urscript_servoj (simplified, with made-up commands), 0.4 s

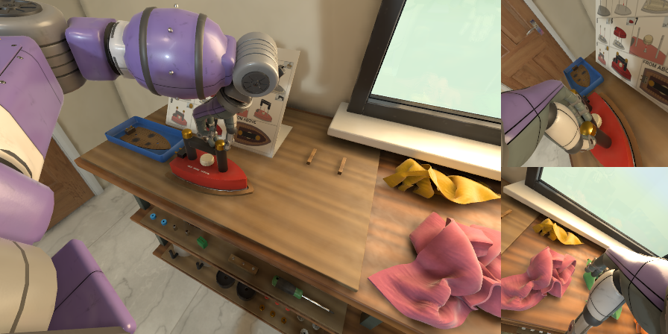R joints 99 60 -45 135 63 -100 61, 462 -202 218, 0 0 -100, 100 0 0, 96, tips 15 -12 123, 21 106 124, 4 106 125, -13 107 122. L joints 140 66 -111 115 72 -113 141, 447 383 145, 0 0 -100, 13 -99 0, 22, tips 15 -28 125, 24 -65 125, 7 -64 125, -10 -40 66. Torso joints 333. Base. Head 41 43. Camera 175 54 459, 55 48 -68, 65 -76 0
right: servoj([1.7259, 1.0517, -0.7837, 2.3481, 1.1045, -1.7400, 1.0568])
right: rq_move(0)
right: set_thumb([0.015, -0.012, 0.123])
right: set_index([0.021, 0.106, 0.124])
right: set_middle([0.004, 0.106, 0.125])
right: set_ring([-0.013, 0.107, 0.122])
left: servoj([2.4520, 1.1570, -1.9340, 2.0060, 1.2603, -1.9694, 2.4684])
left: rq_move(196)
left: set_thumb([0.015, -0.028, 0.125])
left: set_index([0.024, -0.065, 0.125])
left: set_middle([0.007, -0.064, 0.125])
left: set_ring([-0.010, -0.040, 0.066])
set_torso([0.333])
set_base([0.000, 0.000, 0.0000])
set_head([0.7131, 0.7506])

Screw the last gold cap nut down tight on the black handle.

right: servoj([1.7238, 1.0533, -0.7835, 2.3484, 1.1042, -1.7378, 1.0567])
left: servoj([2.4741, 1.1672, -1.9591, 2.0262, 1.2415, -1.9486, 2.4311])
left: rq_move(204)
left: set_index([0.024, -0.062, 0.125])
left: set_middle([0.007, -0.061, 0.126])
set_base([0.000, 0.000, -0.0001])
set_head([0.7120, 0.7512])
